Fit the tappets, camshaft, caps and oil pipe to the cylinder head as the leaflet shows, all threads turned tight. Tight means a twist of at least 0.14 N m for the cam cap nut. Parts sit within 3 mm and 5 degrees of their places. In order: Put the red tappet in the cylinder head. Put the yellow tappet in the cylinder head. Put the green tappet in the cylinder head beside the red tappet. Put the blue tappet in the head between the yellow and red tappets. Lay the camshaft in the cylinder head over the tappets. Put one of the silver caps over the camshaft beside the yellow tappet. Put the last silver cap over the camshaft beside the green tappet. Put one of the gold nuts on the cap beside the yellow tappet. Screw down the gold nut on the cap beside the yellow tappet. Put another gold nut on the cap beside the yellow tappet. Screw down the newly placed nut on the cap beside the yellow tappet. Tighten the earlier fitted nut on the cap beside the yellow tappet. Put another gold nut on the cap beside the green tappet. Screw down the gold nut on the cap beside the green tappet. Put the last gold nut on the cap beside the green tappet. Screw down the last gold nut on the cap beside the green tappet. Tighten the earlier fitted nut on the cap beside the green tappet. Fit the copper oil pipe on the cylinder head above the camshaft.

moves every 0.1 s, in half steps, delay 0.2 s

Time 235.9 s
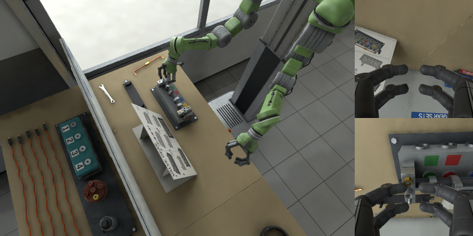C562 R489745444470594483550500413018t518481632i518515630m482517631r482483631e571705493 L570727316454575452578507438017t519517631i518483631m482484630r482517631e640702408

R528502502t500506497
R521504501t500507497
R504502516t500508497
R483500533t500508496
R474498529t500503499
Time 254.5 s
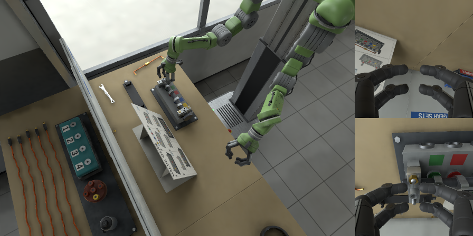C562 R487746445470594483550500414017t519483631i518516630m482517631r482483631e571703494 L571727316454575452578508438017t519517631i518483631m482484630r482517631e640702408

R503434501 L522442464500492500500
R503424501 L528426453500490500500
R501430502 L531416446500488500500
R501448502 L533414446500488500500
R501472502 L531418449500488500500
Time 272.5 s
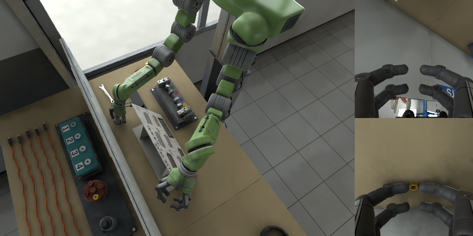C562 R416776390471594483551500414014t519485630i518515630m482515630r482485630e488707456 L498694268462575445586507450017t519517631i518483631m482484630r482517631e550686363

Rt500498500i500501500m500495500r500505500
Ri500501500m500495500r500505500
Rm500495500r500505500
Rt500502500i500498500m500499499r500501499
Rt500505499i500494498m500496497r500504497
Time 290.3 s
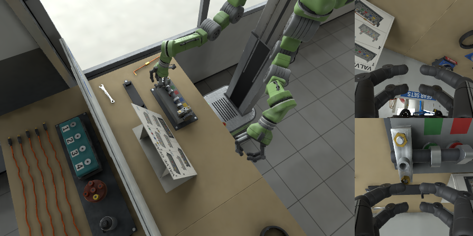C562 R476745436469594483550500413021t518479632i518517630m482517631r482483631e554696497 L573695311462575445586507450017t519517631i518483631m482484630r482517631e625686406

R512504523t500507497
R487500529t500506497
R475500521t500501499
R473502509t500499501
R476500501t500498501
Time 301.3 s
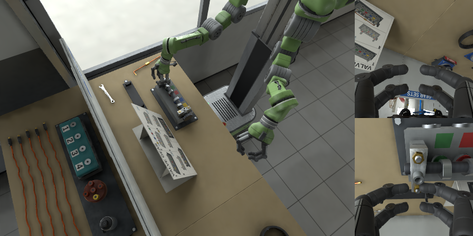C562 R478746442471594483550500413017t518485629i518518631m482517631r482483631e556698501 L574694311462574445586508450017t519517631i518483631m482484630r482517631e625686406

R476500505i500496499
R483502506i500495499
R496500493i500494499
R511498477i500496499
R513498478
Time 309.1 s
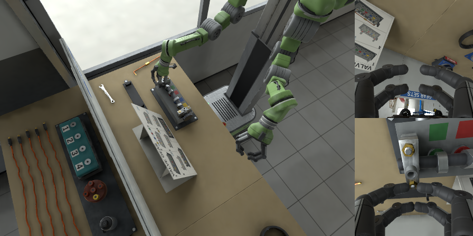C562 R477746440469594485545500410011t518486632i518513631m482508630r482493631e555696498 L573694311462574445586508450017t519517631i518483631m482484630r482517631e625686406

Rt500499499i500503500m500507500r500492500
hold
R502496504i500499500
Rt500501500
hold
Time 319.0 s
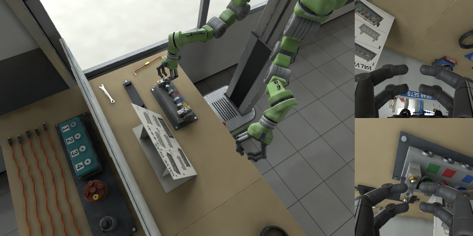C562 R491744445477594474576500435017t519483631i518516631m482516631r482483630e565701508 L573694311462575445586508450017t519517631i518483631m482484630r482517631e625686406

R501500502
hold
R504504503
R501508502
R501508502
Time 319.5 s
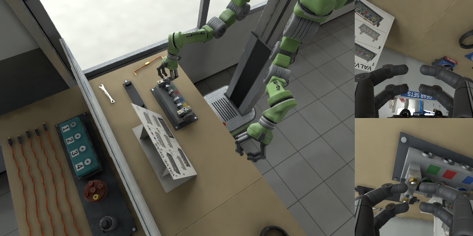C562 R490745445478594474576500435017t519483631i518516631m482516631r482483630e564701508 L573695311462575445586507450017t519517631i518483631m482484630r482517631e625686406

R501504502
R501504502
hold
hold
hold
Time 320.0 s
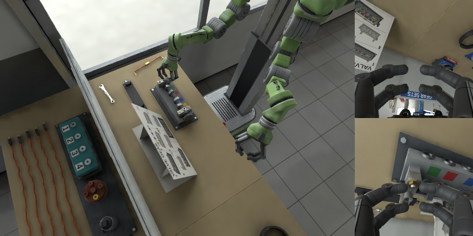C562 R490746445478594474576500435017t519483631i518516631m482516631r482483630e565702508 L573695311462575445586507450017t519517631i518483631m482484630r482517631e625686406

Rt500505500i500495500m500495500r500505500
hold
Rt500505500i500495500m500495500
Rt500499500i500495500m500495500r500505500
Ri500499500m500495500r500505500
Ri500500499m500495500
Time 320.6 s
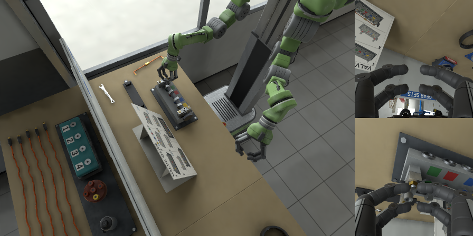C562 R490746445478594474576500435009t519487631i518512631m482512631r482488630e565702508 L573695311462575445586507450017t519517631i518483631m482484630r482517631e625686406

Rm500495500r500505500
Rt500501499i500498499m500499499r500501500
Rt500507496i500490495m500492494r500508495
Rt500513493i500481489m500484488r500516488
Rt500510495i500484491m500486491r500514491
Rt500511494i500483490
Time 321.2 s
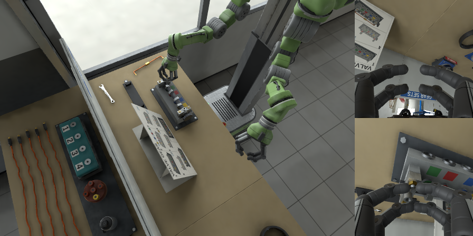C562 R490746445478594474576500435008t519487630i518511630m482506629r482494629e565702508 L573695311462575445586507450017t519517631i518483631m482484630r482517631e625686406

Ri500482489m500486491r500514491
Rt500507496i500487493m500491495r500509495
hold
Rt500509495i500485491m500490494r500511494
Rt500510494i500483490m500487492r500513492
R500500504500506500500t500512493i500480487m500484490r500516489
R500500504498516501500t500514492i500478485m500482488r500518488
R498502505498524501500t500514491i500477484m500482487r500519487
R498502505500528500500t500515490i500477483m500481486r500519486
R498502505500528500500r500520485
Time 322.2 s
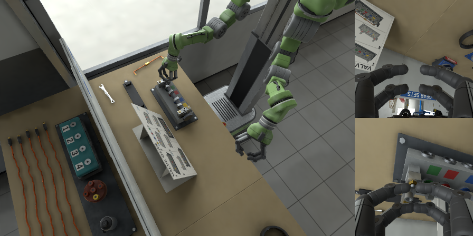C562 R490746445475594476570500428007t519488630i518511631m482505629r482494629e565702508 L573695311462575445586507450017t519517631i518483631m482484630r482517631e625686406

R498502505500528500500
R499502507500528500500
R499502507500528500500
R499502507500528500500
R501500506500528500500
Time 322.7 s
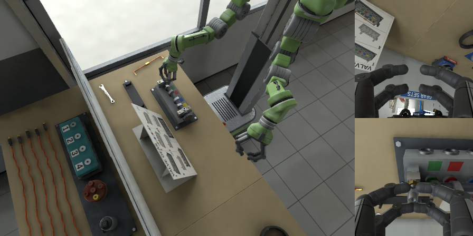C562 R489746446471594482552500415007t519488630i518511631m482505629r482494629e566701507 L573695311462575445586507450017t519517631i518483631m482484630r482517631e625686406

R501500506500528500500
R501502506498528501500
R501502506498528501500
R501502506500530500500
R501502506500530500500
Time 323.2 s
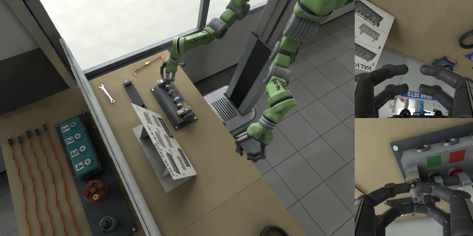C562 R489746447467594490530500405007t519488630i518511631m482505629r482494629e566700505 L573695311462575445586507450017t519517631i518483631m482484630r482517631e625686406

R501502506500528500500
R501502506500528500500
R502500508498528501500
R503502505498524501500
hold
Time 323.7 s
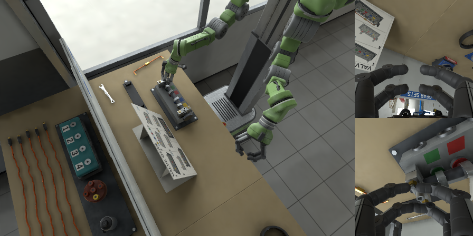C562 R488746449466594498506500400008t519487631i518511631m482505629r482494629e565698503 L573695311462575445586507450017t519517631i518483631m482484630r482517631e625686406

R502502504i500476482
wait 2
Rt500508495i500486492m500489493r500511493
Rt500501500i500499500m500499500r500501500
Rt500499500i500501500m500501500r500499500
Rt500498500i500502500m500501500r500499500
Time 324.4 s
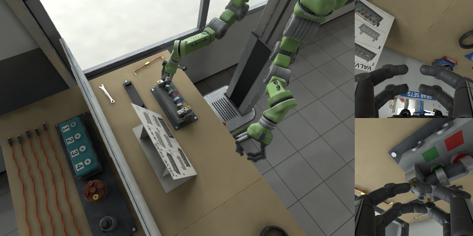C562 R488746449465594501498500400008t519487631i518511631m482505629r482494629e565698502 L573695311462575445586507450017t519517631i518483631m482484630r482517631e625686406

Rt500497500i500503500m500502499r500498499
Rt500496500i500503500m500502499r500498499
Rt500495500i500506500m500509500r500492500
Ri500506500m500508501
Rt500497500i500503500m500507501
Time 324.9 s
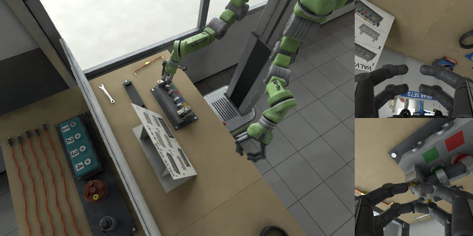C562 R489747449465594501498500400016t519483631i518515631m482509629r482490629e565698502 L573695311462575445586507450017t519517631i518483631m482484630r482517631e625686406

Ri500499500r500497501
Rt500501500m500502501
Rt500503500
hold
R501496502
R501494502
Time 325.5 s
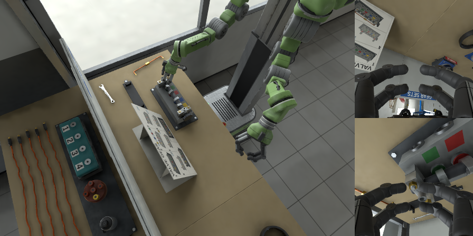C562 R489747449465594501498500400018t519482631i518516631m482516631r482484630e565698502 L573695311462575445586507450017t519517631i518483631m482484630r482517631e625686406

R501492502
hold
hold
hold
R502480504
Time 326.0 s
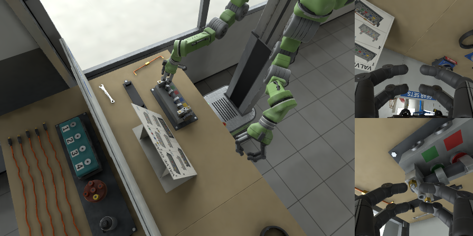C562 R489746449465594501498500400017t519483631i518516631m482516631r482484631e565698502 L573695311462575445586507450017t519517631i518483631m482484630r482517631e625686406

R502462504
R502454504
R500462504
R499476503
R501490502
hold
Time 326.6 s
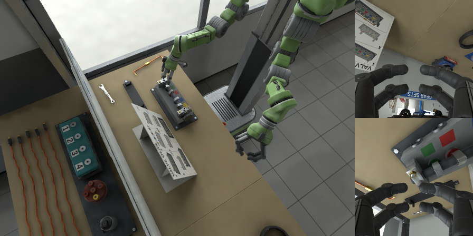C562 R489738449465594500498500400017t519483631i518516631m482516631r482484631e565695502 L573694311462575445586507450017t519517631i518483631m482484630r482517631e625686406

hold
Ri500501500r500499500
Rt500494506i500507506m500507506r500493506
Rt500480514i500524515m500524515r500476515
Rt500459517i500544517m500544517r500456517
Rt500453510i500549509m500549509r500451509
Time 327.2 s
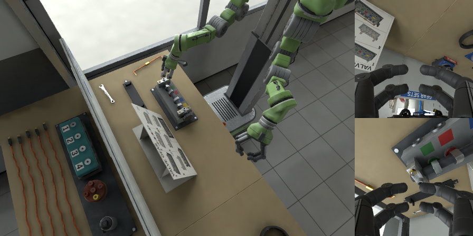C562 R489737449465594501498500400020t519482632i518518632m482517632r482483632e564694502 L573695311462575445586507450017t519517631i518483631m482484630r482517631e625686406

Rt499465502
Rt499481498i500518498m500518498r500482498
hold
Rt500497499i500502499
R501498502499502498500t500505500i500497500m500497500r500503500
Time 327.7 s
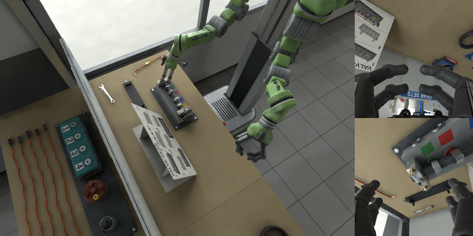C562 R489737449465594501498500400126t518427647i518574647m482574647r482426647e564694502 L573695311462575445586507450017t519517631i518483631m482484630r482517631e625686406

R507498492496510497500t500513500i500491500m500491500r500509500
R514496479491520496500t500513500i500489500m500489500r500512500
R524496463486530494500t500509499i500490499m500490499r500511499
R530494452483538493500t500505499i500490499m500490499r500511499
R534492443480546492500t500504500i500489500m500490500r500511500
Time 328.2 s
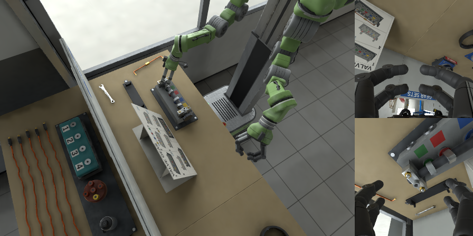C562 R491737446468595500488496401109t518439647i518564647m482564647r482437647e564693500 L573694311462575445586507450017t519517631i518483631m482484630r482517631e625686406

R535492440479550488500t500505500i500488500m500488500r500512500
R537492439479550488500t500505500i500488500m500488500r500513500
R537492439480550487500t500507500i500488500m500489500r500512500
R537492439482552487500t500508500i500488500m500488500r500512500
R536492442482550487500t500508500i500488500m500488500r500512500
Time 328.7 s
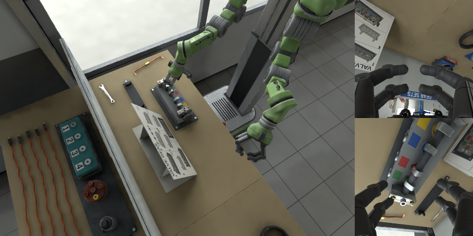C562 R500735430475597496448483416085t518447646i518547647m482548647r482454646e563687493 L573695311462575445586507450017t519517631i518483631m482484630r482517631e625686406

R533494446483546488500t500509500i500488500m500488500r500512500
R530498452486542489500t500509500i500488500m500488500r500511500
R519510466491530491500t500510500i500495500m500495500r500505500
R507520483496516496500t500512500i500495500m500495500r500505500
R501516497t500512500i500497500m500496500
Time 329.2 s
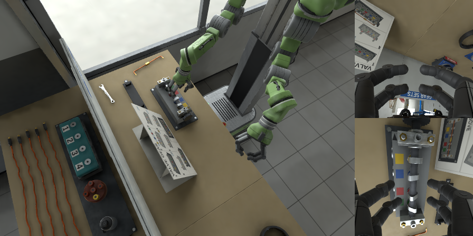C562 R509735415484598492416482449052t518462647i518529647m482530647r482471647e562680484 L573695311462575445586507450017t519517631i518483631m482484630r482517631e625686406

R501506502t500502500i500492499m500492499r500507499
Rt500510497i500481494m500480494r500518494
Rt500501500i500499500m500499500r500501500
R502494504t500509498i500492498m500492498r500507498
R502482504t500499502i500510503m500510503r500490503
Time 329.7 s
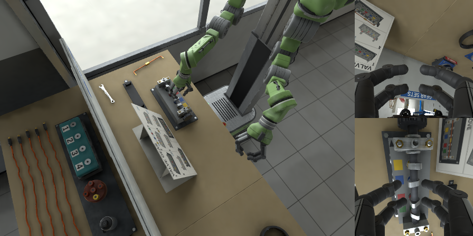C562 R509737414484598491415482451028t518474645i518517644m482517644r482483644e562681484 L573694311462575445586507450017t519517631i518483631m482484630r482517631e625686406

R505466506t500499501
R508452507
R510444506
R508446507i500501500
R505454506
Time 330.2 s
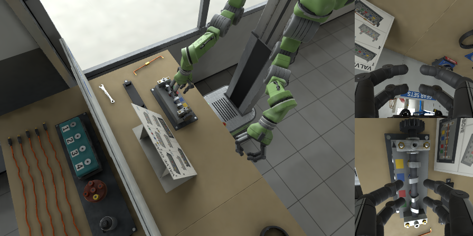C562 R510730414484598491415482451035t518474647i518525647m482525647r482475646e562679484 L573695311462575445586507450017t519517631i518483631m482484630r482517631e625686406

R503472505
hold
hold
hold
B501501496
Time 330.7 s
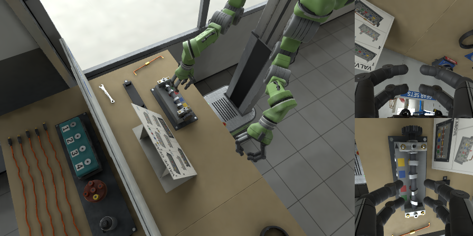C562 R511722415484598491415482451036t518474647i518526647m482526647r482474646e563674484 L573695311462575445586507450017t519517631i518483631m482484630r482517631e625686406

B503505485
B506511470
B509517454
B512521441
B514524432
